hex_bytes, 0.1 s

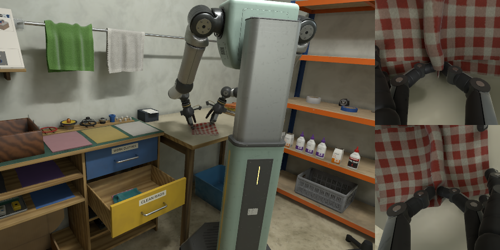R 191 472 1653, -34 93 11, -5 -14 99, 0, tips 0 -12 144, 23 78 145, 0 7 144, -23 77 145. L 64 509 1644, 32 95 5, 2 5 -100, 1, tips 0 12 142, 23 -90 139, 0 -7 142, -23 -89 140. Base. Camera 1286, 2 29 96, 100 -6 0

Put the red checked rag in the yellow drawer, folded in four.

800800800800800800FFF8008008008008008008008008008008008008018067FF81180D804FFF8007EE7FA80081F80F800800800800800800800800800
